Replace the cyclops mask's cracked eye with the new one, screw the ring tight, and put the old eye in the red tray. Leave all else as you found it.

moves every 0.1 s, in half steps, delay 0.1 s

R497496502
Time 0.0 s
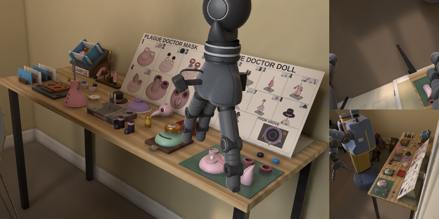C522 R523580403500600500471500596152t500408677i515590678m485590678e434470341

B500500503
B500500510
R498498501 B500500521
B500500532
B500500542
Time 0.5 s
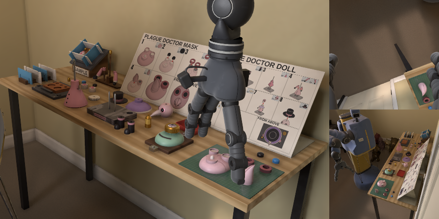C522 R527580413500600501466499594152t500408677i515590678m485590678e443470346

B500500551
B500500559
B500500566
B500500573
B500500578
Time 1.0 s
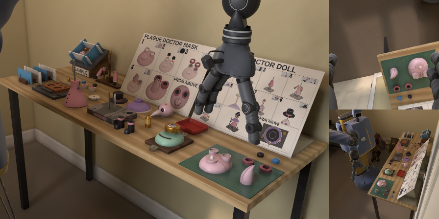C522 R539580456500600500445499584152t500408677i515590678m485590678e471470372

B500500580
B500500582
B500500582
B500500580
B500500577
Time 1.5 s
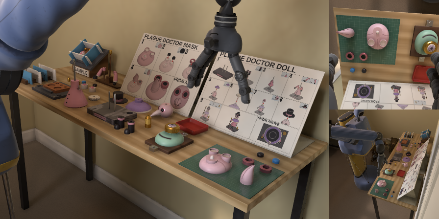C522 R539580515500600500423500564152t500408677i515590678m485590678e498469415

B500500573
B500500567
B500500560
B500500552
B500500543
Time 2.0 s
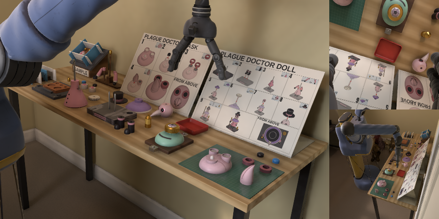C522 R526580560500600500410500544152t500408677i515590678m485590678e510469453

B500500532
B500500521
B500500511
hold
hold
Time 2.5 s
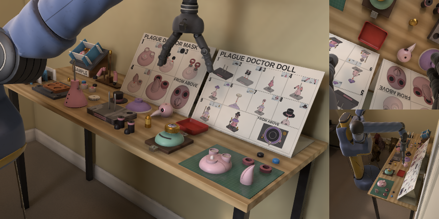C522 R520580573500600500407500538152t500408677i515590678m485590678e512470465

B500500500
B502505506
B507516521
B513528538
B518539551
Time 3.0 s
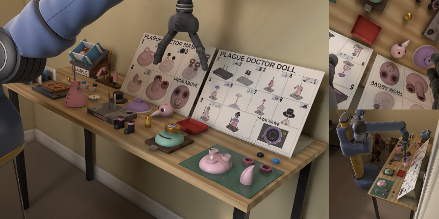C522 R510580588499600501405499532152t500408677i515590678m485590678e508470481

B521546560
B522548563
B520545559
B516537548
B511524533
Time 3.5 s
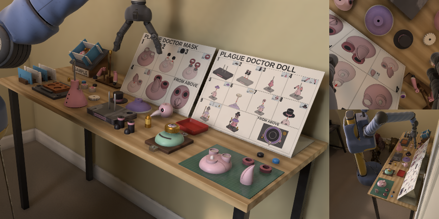C522 R466580638500600499401500512152t500408677i515590678m485590678e488470531

hold
hold
hold
hold
hold
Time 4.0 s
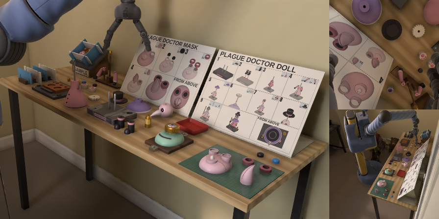C522 R461580643499600500400499509152t500408677i515590678m485590678e485470538

hold
hold
hold
hold
hold
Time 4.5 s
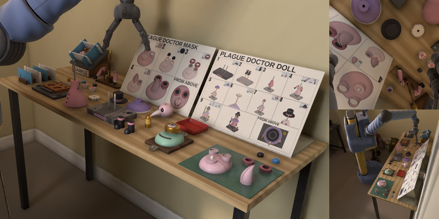C522 R461580643499600500400499509152t500408677i515590678m485590678e485470537

R498496497500502500500t500501500i500499500m500499500
R505496478500516500500t500509500i500491500m500491500e500496481
R516498457499530498500t500512500i500488500m500488500e499490459
R527496432501536497500t500511500i500489500m500489500e511504433
R536496413500536500500t500509499i500490499m500490499
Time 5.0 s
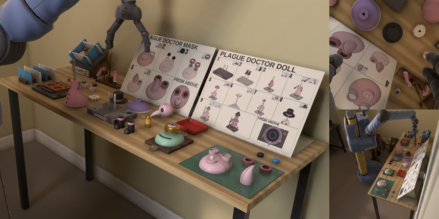C522 R465580635500600500404500527136t500420677i515578679m485578679e485469529

R539496406500536500500t500507500i500489500m500489500
R540498408499534498500t500506500i500489500m500489500
R538498412499534498500t500506500i500488500m500488500e502510415
R535498414497532499500t500507500i500489500m500489500e468470416
R537494410497534499500t500507500i500490500m500490500e441440417
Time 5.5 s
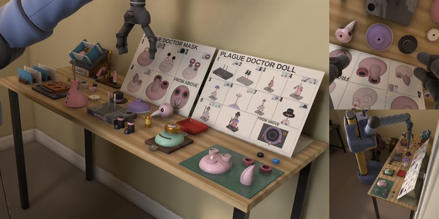C522 R476580612500600501417499556109t500430677i515562678m485562678e488473503

R540498404497536499500t500508500i500495500m500495500e444452415
R542500400499538498500t500508500i500497500m500497500e468486407
R543504402500536500500i500500499m500500499e484514407
R545506400500536500500t500502500i500494500m500494500
R542506400497538499500i500499500m500499500
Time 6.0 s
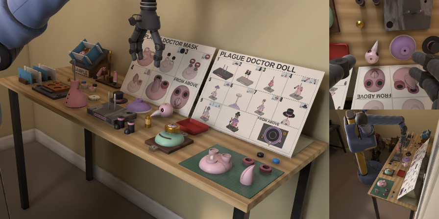C522 R488582586499600501440499580093t500440677i515556678m485556678e478470478

R539508402496538498500t500502499i500498500m500498500
R540512404498536497500t500511500i500494500m500494500
R543516404499536498500t500503500i500501500m500501500
R543520404497538499500
R541526405497538499500i500504500m500504500
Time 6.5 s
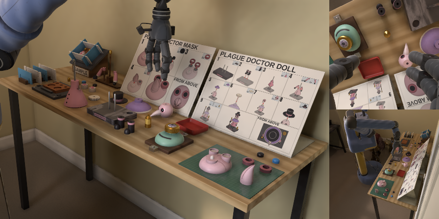C522 R499586560499600501471499596086t500444677i515553678m485553678e471474456

R539532409499536498500e474514445
R536542413499536498500
R534552421499536498500
R528562434499538498500e507550461
R519564454496538498500e521554473
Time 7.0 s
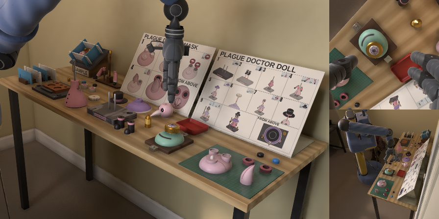C522 R509599539499600501505499600089t500443677i515555678m485555678e466482441

R511558475496536498500e525546487
R504544491499536498500e522532498
R499528498499528498500
R497510499499514498500
hold
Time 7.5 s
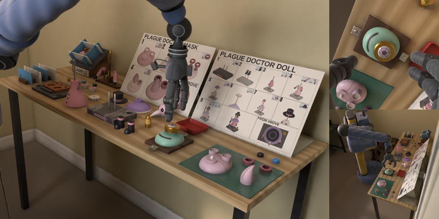C522 R511610535500600500532500595089t500443677i515555678m485555678e470489439

hold
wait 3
R497496502
R497494502
hold
hold
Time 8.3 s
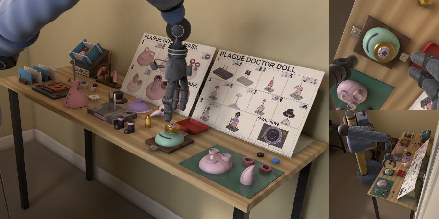C522 R511610535500600500532500595089t500443677i515555678m485555678e470489439

hold
R496518500500504500500t500508500i500492500m500491500
R495536499500510500500t500512500i500488500m500488500
R495548499500512500500t500511500i500488500m500488500
R496550500500510500500t500511500i500490500m500495500
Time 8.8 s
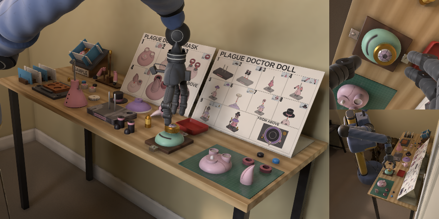C522 R510616535500600500537500593069t500453677i515545678m485545678e472492439

R496542500500506500500t500506499i500496500m500495500
R497526499t500503500i500497500
R498512501t500505499i500496499m500496499
R497502502t500512498i500490499m500491499
Rt500503500i500498500m500498500
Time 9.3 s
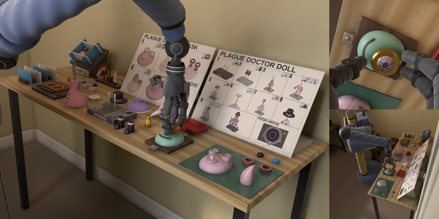C522 R510623535500600500539500592052t500463676i515537677m485538677e475495440

Rt500497501i500501501
Rt500497501i500498501m500498501
Ri500495500m500496500
R498496501t500501500m500495500
Rt500499500i500495500m500495500
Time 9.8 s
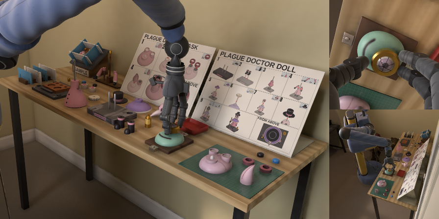C522 R510623535500600500539500592048t500463677i515533678m485533678e474495440

Rt500499500i500499500m500495500
Rt500501500m500499500
R497498499500498500500t500507499i500495499m500496499
Rt500515496i500489497m500490497
R497496499500494500500t500521494i500483495m500484495
R498496501500478500500t500519494i500483495m500483495
R498496501499458498500t500520494i500481495m500482495
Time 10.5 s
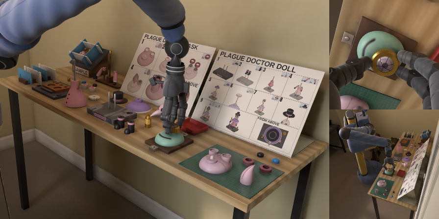C522 R510623535500600500535500594041t500468676i515531678m485531678e474494440

R498496501500434500500e502496508
R497496499500412500500
R499496498500402500500
R500496500500402500500
R500496500500402500500
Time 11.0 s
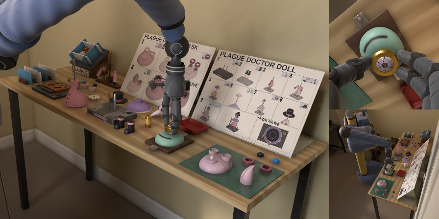C522 R510623535500600500467500594040t500468676i515530678m485530678e473490443

R500496500500402500500e502488511
R500496500500402500500
R500496500500402500500
R499496503500402500500
R499496503500402500500e501488513
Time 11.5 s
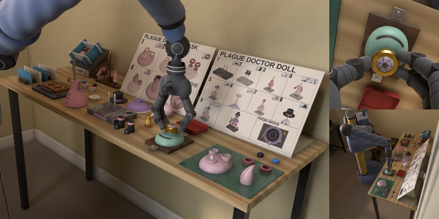C522 R510623535500600500405500533040t500468676i515530678m485530678e472485446

R498496501500402500500
R498496501502402499500
R498496501500404500500
R498496501500404500500
R497496502500402500500e501488513
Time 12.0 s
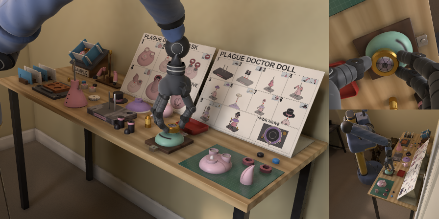C522 R510623535500600500416500446040t500468676i515530678m485530678e471480450

R497496502500402500500
R497496502500402500500
R497496502500402500500
R497496502500406500500
R497496499501418502500e500492512
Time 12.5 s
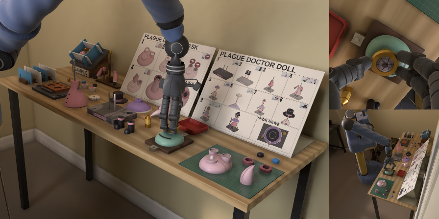C522 R510623536500600500490500401040t500468676i515530678m485530678e469475453

R497496499501436502500
R497496499500466500500
hold
hold
R498496501500500500500
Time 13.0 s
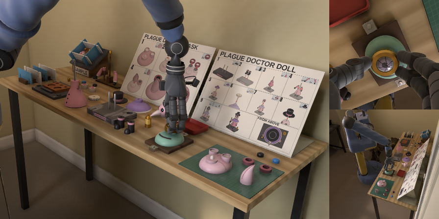C522 R510623536500600500527500404040t500468676i515530678m485530678e469473454

Ri500483495m500484496
Rt500510498i500492498m500492498
Rt500499500i500500501m500499500
R497496502t500498500i500502500m500501500
R497496502500502500500t500497500i500503500m500503500
Rt500497500i500503500m500503500
R497498499500502500500i500502500
R497498499500526500500t500499500m500502500
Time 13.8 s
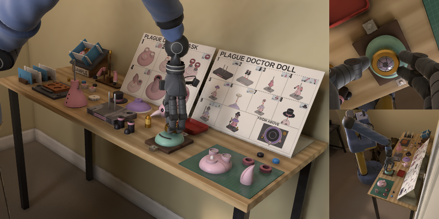C522 R510623536500600500526500403048t500463676i515534679m485534678e469473454

R500498500500564500500
R500496500500590500500i500503499
R500498500499598498500t500499501m500501500e515528486
R500498500499598498500i500502500m500501500
R500498500500598500500t500499500
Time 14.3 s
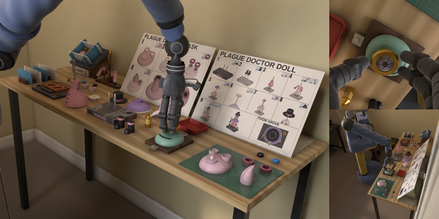C522 R510623536500600500453500412052t500462677i515537678m485536678e470478450

R500498500500596500500t500499500m500501500
R498498501500596500500
R497496499500598500500
R499496498500598500500
R499498498499596498500e513526490
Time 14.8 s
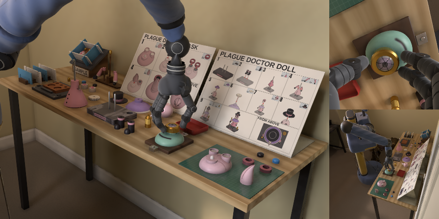C522 R510623535500600501402500483053t500462677i515537678m485537678e471483447

R499498498499596498500
R497498499500598500500
R497498499500598500500
R497498499500596500500
R496498500500596500500e511526491
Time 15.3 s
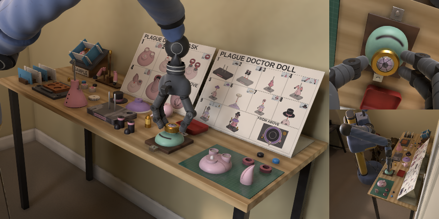C522 R510623535500600500425500566053t500462677i515537678m485537678e472488444

R496498500500598500500
R497498499500598500500
R497496499500596500500
R496496500500596500500
R497498502500598500500e513526495
